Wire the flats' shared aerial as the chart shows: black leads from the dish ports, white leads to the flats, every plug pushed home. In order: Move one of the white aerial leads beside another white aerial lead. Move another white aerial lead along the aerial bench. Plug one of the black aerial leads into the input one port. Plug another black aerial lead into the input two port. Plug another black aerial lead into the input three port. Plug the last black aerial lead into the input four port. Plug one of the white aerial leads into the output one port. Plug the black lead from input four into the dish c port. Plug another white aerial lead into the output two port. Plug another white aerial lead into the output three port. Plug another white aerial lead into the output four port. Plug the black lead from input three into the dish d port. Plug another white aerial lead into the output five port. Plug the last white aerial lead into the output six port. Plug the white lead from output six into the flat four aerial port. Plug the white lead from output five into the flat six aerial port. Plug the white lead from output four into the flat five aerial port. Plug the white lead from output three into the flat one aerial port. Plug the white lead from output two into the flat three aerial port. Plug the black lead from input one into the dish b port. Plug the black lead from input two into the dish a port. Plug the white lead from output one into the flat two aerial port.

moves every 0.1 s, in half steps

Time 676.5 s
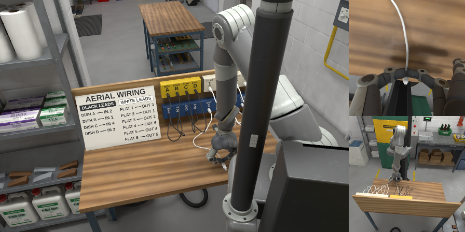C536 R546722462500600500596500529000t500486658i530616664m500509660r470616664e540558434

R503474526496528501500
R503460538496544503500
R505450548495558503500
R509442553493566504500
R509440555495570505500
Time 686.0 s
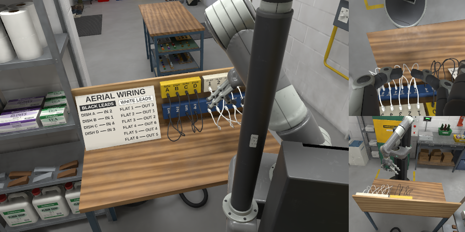C536 R563656483500600500400500497018t500478657i530625657m500519660r470623659e531543400

hold
hold
hold
hold
hold
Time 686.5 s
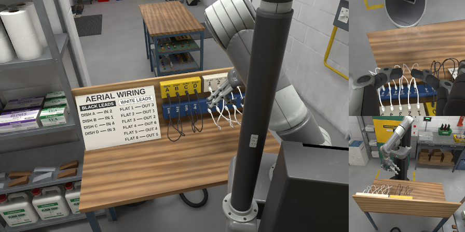C536 R563656483500600500400500497018t500478657i530625657m500519660r470623659e531543400

done
